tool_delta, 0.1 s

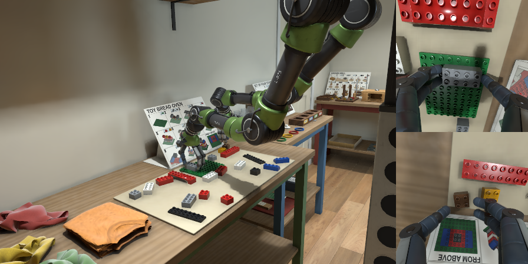R 124 451 1534, -1 100 -2, -44 -2 -90, 39, tips 0 -29 145, 12 27 147, -12 27 147. L -47 477 1246, 2 100 -2, -75 2 66, 65, tips 0 41 145, 12 -41 146, -12 -41 146. Base. Camera 1317, -1 26 97, 100 4 0

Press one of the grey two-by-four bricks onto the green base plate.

R500500500500500500501t500500501i500500500m500500500 L501503481500500500512t500507500i500494500m500494500 B500500500
